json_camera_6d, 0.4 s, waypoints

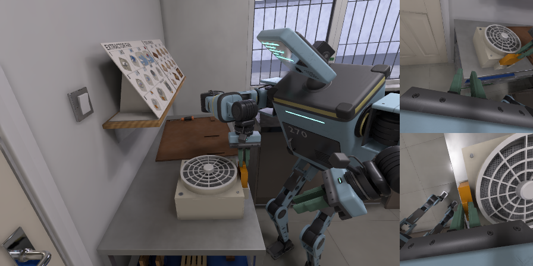R 169 115 780, 6 94 33, -100 4 5, 11. L 242 173 491, -67 50 55, 36 -42 83, 19. Base. Camera 606, -6 -90 -43
{"right": {"position": [0.169, 0.115, 0.780], "rotation": [-0.036, 0.333, -0.942, -0.998, 0.042, 0.053], "gripper": 0.011}, "left": {"position": [0.242, 0.173, 0.491], "rotation": [-0.645, -0.757, -0.105, 0.362, -0.424, 0.830], "gripper": 0.019}, "base": [0.000, 0.000, 0.000]}

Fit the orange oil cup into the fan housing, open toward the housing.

{"right": {"position": [0.169, 0.131, 0.783], "rotation": [-0.032, 0.387, -0.922, -0.998, 0.040, 0.052], "gripper": 0.007}, "left": {"position": [0.242, 0.173, 0.491], "rotation": [-0.646, -0.756, -0.105, 0.362, -0.424, 0.830], "gripper": 0.019}, "base": [0.000, 0.000, 0.000]}
